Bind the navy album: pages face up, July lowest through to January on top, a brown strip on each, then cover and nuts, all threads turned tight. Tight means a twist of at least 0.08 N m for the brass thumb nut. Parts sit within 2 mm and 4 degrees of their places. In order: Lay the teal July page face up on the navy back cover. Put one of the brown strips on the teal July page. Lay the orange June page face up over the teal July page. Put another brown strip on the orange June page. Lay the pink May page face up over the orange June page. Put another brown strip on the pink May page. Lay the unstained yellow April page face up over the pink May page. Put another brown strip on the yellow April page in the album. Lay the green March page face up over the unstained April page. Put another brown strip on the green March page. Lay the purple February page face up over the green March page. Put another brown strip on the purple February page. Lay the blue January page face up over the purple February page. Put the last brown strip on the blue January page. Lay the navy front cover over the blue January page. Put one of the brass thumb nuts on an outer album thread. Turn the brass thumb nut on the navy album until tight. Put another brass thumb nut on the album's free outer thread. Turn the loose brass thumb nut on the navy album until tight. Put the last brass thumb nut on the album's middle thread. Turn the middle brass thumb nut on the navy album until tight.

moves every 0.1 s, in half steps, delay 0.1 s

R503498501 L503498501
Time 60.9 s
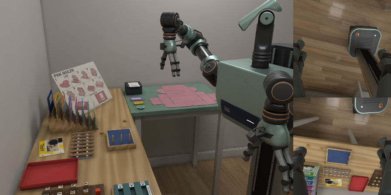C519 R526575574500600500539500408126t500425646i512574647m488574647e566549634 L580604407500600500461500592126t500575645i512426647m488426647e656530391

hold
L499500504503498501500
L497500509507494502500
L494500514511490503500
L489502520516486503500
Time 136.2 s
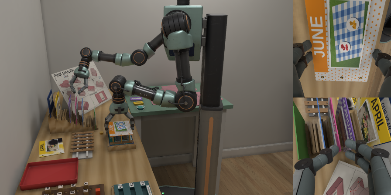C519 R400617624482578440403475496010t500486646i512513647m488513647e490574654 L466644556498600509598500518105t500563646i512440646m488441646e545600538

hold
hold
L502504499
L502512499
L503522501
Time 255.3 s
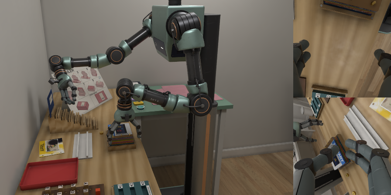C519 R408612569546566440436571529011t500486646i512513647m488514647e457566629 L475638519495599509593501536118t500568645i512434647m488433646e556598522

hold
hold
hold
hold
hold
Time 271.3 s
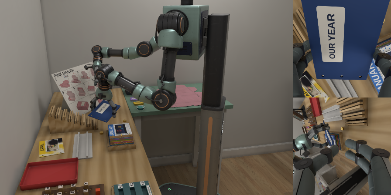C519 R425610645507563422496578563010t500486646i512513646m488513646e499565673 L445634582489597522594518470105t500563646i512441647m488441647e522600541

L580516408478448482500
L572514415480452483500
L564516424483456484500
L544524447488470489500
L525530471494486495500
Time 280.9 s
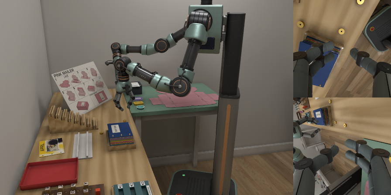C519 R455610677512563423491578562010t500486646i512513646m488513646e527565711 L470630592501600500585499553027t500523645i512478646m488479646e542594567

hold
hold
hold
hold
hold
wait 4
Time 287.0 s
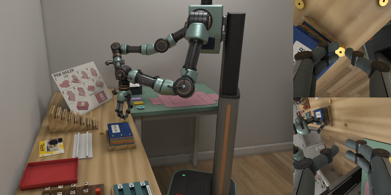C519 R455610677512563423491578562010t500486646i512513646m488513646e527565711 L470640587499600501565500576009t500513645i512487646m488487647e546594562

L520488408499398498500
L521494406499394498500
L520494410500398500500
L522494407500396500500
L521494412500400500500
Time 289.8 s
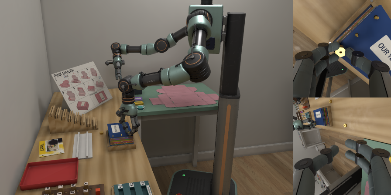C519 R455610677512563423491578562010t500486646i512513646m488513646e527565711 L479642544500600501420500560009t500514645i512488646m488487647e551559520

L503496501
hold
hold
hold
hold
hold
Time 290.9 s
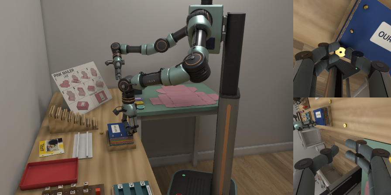C519 R455610677512563423491578562010t500486646i512513646m488513646e527565711 L479642544500600500441500581008t500513645i512488646m488488646e551559521

L504498501501618502500i500508497m500510496
L506498500501618502500
L506498500500620500500
L504498501500620500500
L504498499500622500500
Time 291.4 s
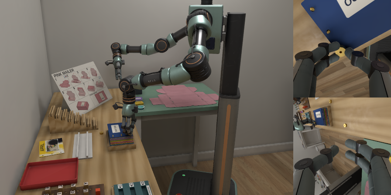C519 R455610677512563423491578562010t500486646i512513646m488513646e527565711 L479642544500600500549500587008t500513645i512488646m488488646e551558520

L506498498500622500500
L504498499500620500500
L504498499500622500500
L503498497501620502500
L503498497501618502500
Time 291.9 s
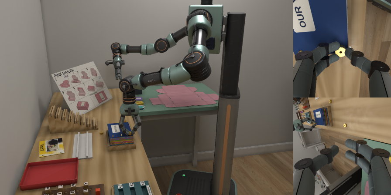C519 R455610677512563423491578562010t500486646i512513646m488513646e527565711 L480642544500600500600500498008t500513645i512488646m488488646e551558520

L501498497498618501500
L501498497498620501500
L501498497500622500500
L500498500500620500500
L500498500500620500500
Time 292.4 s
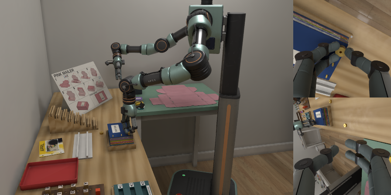C519 R455610677512563423491578562010t500486646i512513646m488513646e527565711 L480642543500600500547500412008t500513645i512488646m488488646e551557519

L500498500500620500500
L500498500500620500500
L501498502499620503500
L501498502499622503500
L501498502500620500500
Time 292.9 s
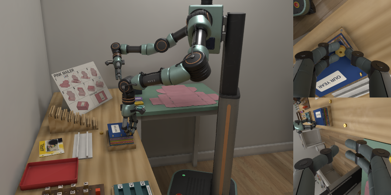C519 R455610677512563423491578562010t500486646i512513646m488513646e527565711 L479642543500600500454500411008t500513645i512488646m488488646e551558520

L501498504500620500500
L501498504500620500500
L501498504500604500500
L503498503500586500500
L503498501501554502500
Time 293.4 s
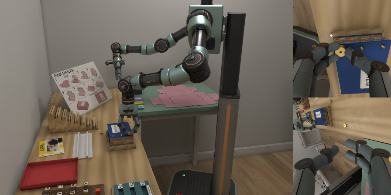C519 R455610676512563423491578562010t500486646i512513646m488513646e527565711 L479642544500600500400500501008t500513645i512488646m488488646e551560521

L503498501
hold
L503498501498500501500
hold
L503498501500500500500
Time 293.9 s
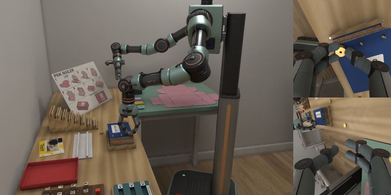C519 R455610677512563423491578562010t500486646i512513646m488513646e527565711 L479642544500600500402500518008t500513645i512488646m488488646e551559521

hold
hold
L503496501500476500500t500489495i500507497m500508497
L502494499500450500500t500496498i500503499m500504499
L504492499500422500500t500501500i500499500m500499500
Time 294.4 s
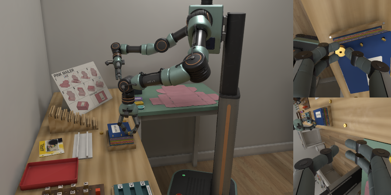C519 R455610677512563423491578562010t500486646i512513646m488513646e527565711 L479642544500600500401500512008t500513645i512488646m488488646e551559521

L504490499500400500500t500502500i500498500m500499500
L504488499500386500500t500503500i500497500m500498500
L504488499500382500500t500503500i500497500m500498500
L504492501500384500500i500497500m500498499
L504496501500380500500t500502500
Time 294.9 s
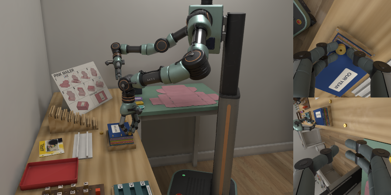C519 R455610677512563423491578562010t500486646i512513646m488513646e527565711 L479641543500600500434500425016t500517646i512485646m488485647e550556519

L504498501500378500500m500498500
L506498498499382498500t500501500
L506498500500386500500i500499501
L505496503500384500500
L505496503500384500500
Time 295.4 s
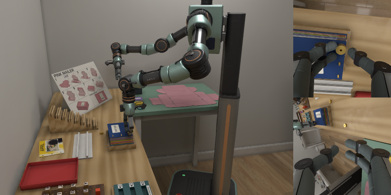C519 R455610677512563423491578562010t500486646i512513646m488513646e527565711 L479641543500600500524500403019t500519646i512483646m488483646e551555519

L505496503500384500500
L505498503500384500500
L503498503500380500500
L503498503500378500500
L503496503500380500500
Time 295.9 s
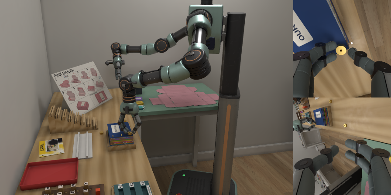C519 R455610677512563423491578562010t500486646i512513646m488513646e527565711 L480641544500600500598500482020t500519646i512482647m488483646e551555519

L503496503500378500500
L503496501500376500500
L501498502500378500500
L501498502500378500500
L501498504500378500500
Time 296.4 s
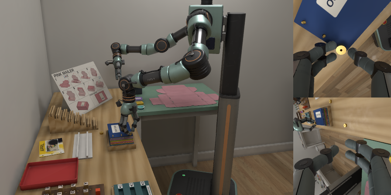C519 R455610677512563423491578562010t500486646i512513646m488513646e527565711 L479641544500600500561499579020t500519646i512482647m488483646e551556519

L501496502500380500500
L501496502500378500500
L500496500498376501500
L500500500498380501500
L502506499500378500500
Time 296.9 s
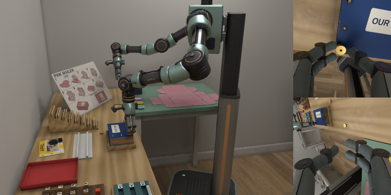C519 R455610677512563423491578562010t500486646i512513646m488513646e527565711 L479641544500600500459500591020t500519646i512482647m488483646e551557519

L502508499500402500500
L503504501500448500500
L503498501
hold
L503496501500500500500
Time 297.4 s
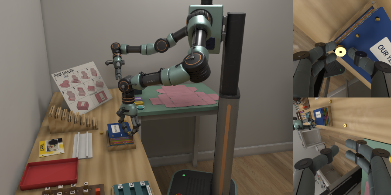C519 R455610677512563423491578562010t500486646i512513646m488513646e527565711 L479642544500600500417500556020t500519646i512482647m488483646e551559521

L503498501500510500500t500495500i500506500m500504500
L504496501500528500500
L504496501500558500500t500495500i500506500m500505500
L504496501500592500500t500495500i500506499m500505500
L505498503500610500500t500498499i500503499m500501500
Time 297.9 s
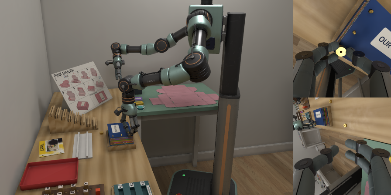C519 R455610677512563423491578562010t500486646i512513646m488513646e527565711 L479642544500600500431500573012t500515646i512486647m488486647e551559520

L505498503501618502500t500492497i500506497m500504498
L505498503501620502500t500487494i500509496m500508496
L506498500500622500500t500486493i500511495m500510495
L506496500500620500500
L506496498500620500500t500486494i500512496m500509497
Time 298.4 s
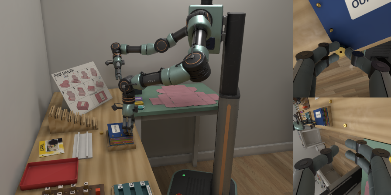C519 R455610677512563423491578562010t500486646i512513646m488513646e527565711 L479642544500600500536500593008t500513645i512488646m488488646e551559520

L504496499501620502500
L504496499501620502500
L503496497501618502500
L503496497500622500500
L501498497498622501500
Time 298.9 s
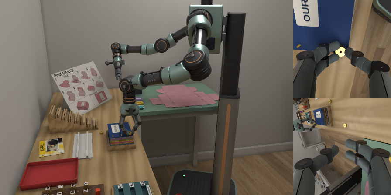C519 R456610677512563423491578562010t500486646i512513646m488513646e527565711 L480642544500600501597500524008t500513645i512488647m488487646e551557519

L501498497498620501500
L501496497501620502500
L501496497500618500500
L499498498500622500500
L500498500500620500500
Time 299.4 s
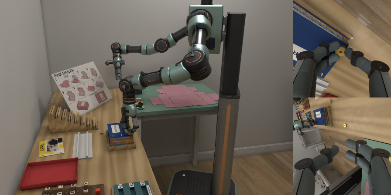C519 R455610677512563423491578562010t500486646i512513646m488513646e527565711 L480642543500600500567500426008t500513645i512488647m488487646e551557519

L500496500501620502500
L500496500501618502500
L499498503501622502500
L499498503498620501500
L501496502498622501500
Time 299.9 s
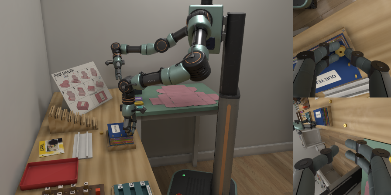C519 R455610677512563423491578562010t500486646i512513646m488513646e527565711 L479642543500600501458501409008t500513645i512488647m488487646e551558520

L501496504500622500500
L501498504500620500500
L501498504501616502500
L503496503501604502500
L503496503500580500500
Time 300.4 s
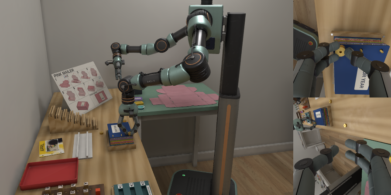C519 R455610677512563423491578562010t500486646i512513646m488513646e527565711 L479642544500600500400500491008t500513645i512488647m488487646e551559521

L503498503500542500500
L503498501500514500500
hold
hold
L504496501500476500500t500492497i500508497m500506498
